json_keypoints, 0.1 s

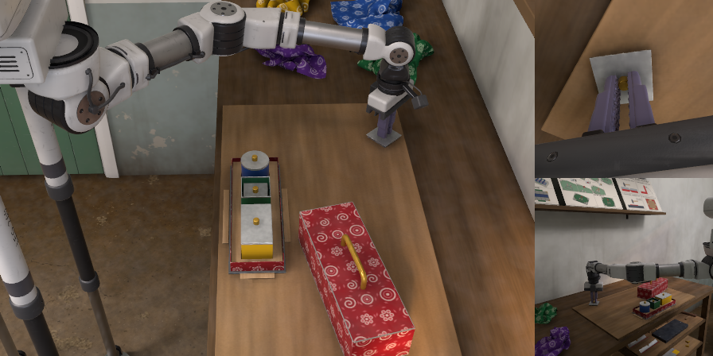R 850 251 34, 0 0 -100, -67 -74 0, 10. Base. Camera 553 -949 1037, 2 72 -69, 100 -2 0
{"arm": {"points": [850.0, 250.7, 154.5, 860.0, 262.3, 34.5, 839.5, 239.9, 34.5]}, "base": [0.0, 0.0, 0.000]}

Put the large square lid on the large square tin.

{"arm": {"points": [846.5, 248.8, 175.5, 853.2, 256.4, 55.5, 839.2, 241.9, 55.5]}, "base": [-0.1, 0.1, 0.000]}
